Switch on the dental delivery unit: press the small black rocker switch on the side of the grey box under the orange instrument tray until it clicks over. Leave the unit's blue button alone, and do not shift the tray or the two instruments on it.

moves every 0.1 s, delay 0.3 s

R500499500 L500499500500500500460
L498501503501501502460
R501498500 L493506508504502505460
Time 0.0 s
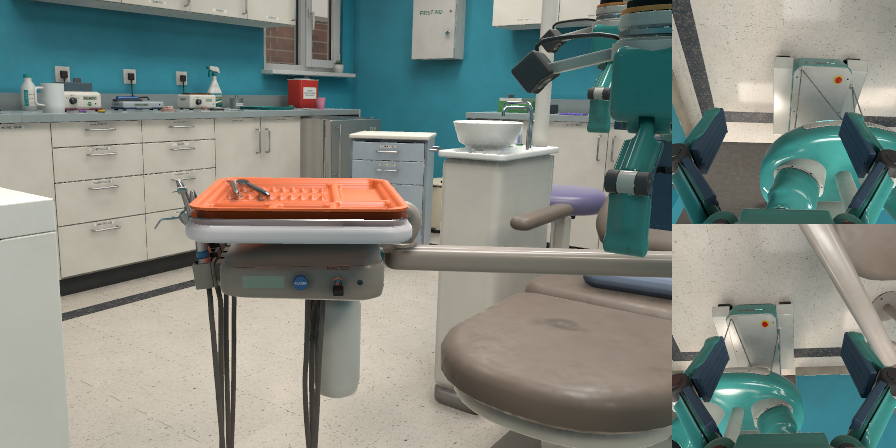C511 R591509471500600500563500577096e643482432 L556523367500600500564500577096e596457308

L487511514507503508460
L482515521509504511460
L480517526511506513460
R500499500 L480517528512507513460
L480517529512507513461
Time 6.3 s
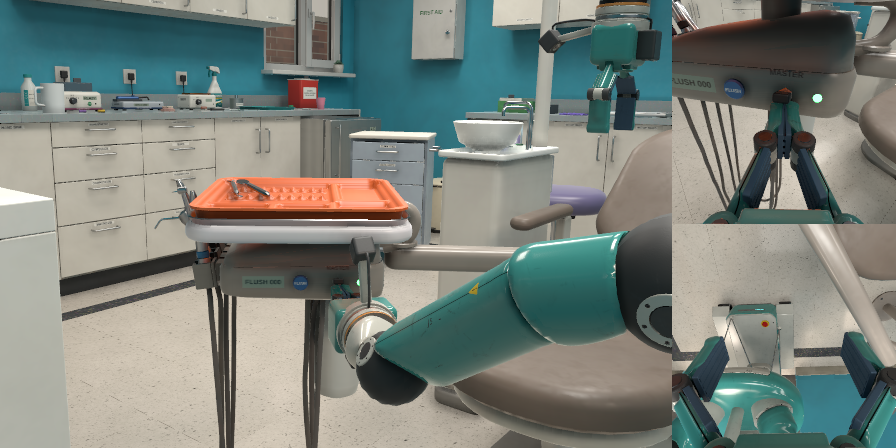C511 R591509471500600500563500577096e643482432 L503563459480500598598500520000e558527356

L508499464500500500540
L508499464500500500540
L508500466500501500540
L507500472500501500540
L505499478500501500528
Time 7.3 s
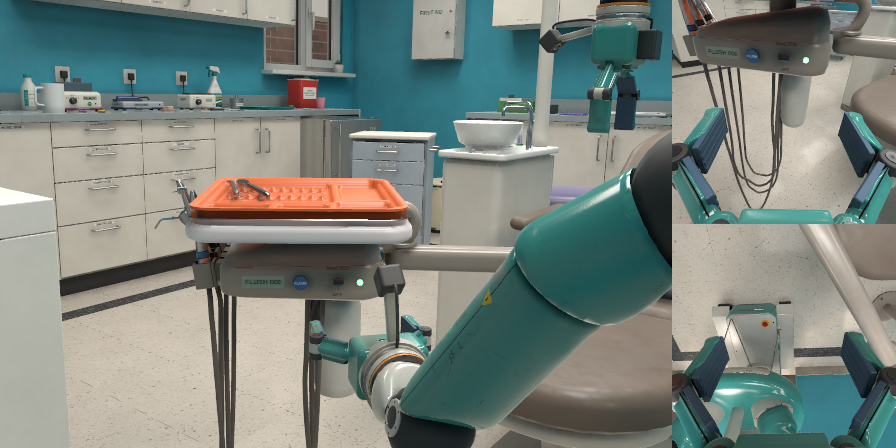C511 R591509471500600500563500577096e643482432 L509564433480500598598500520095e552511339

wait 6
L501498499
hold
hold
hold
hold
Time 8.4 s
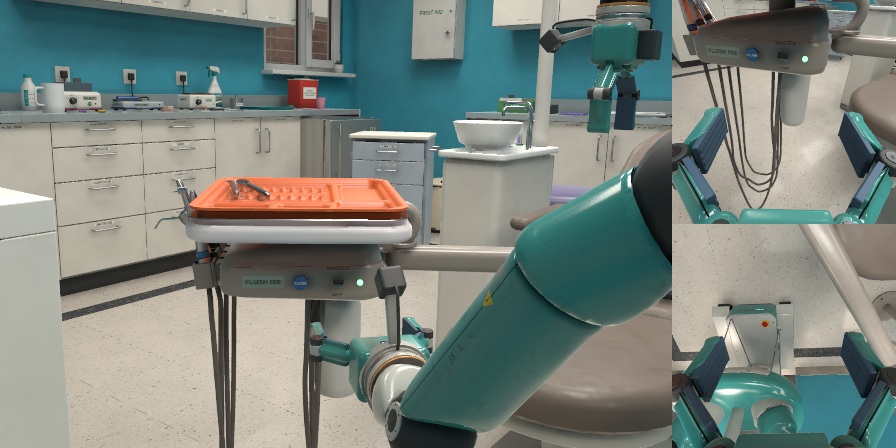C511 R591509471500600500563500577096e643482432 L509564432480500598598500520095e552511338

hold
hold
hold
hold
hold
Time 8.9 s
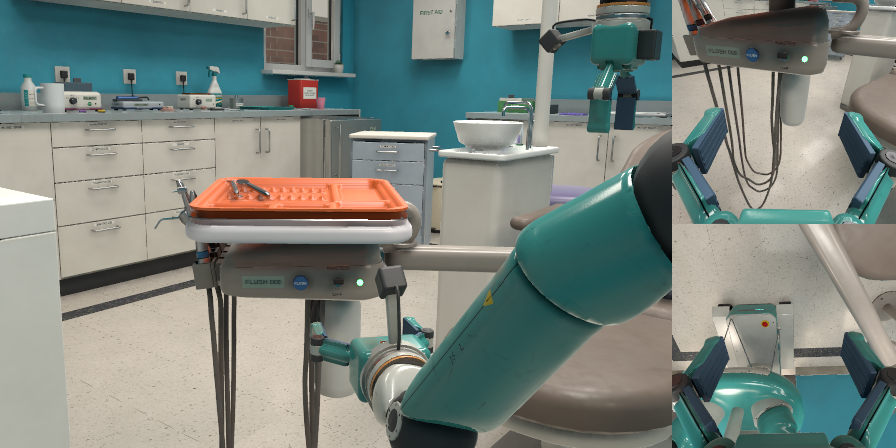C511 R591509471500600500563500577096e643482432 L509564432480500598598500520095e552511338

done
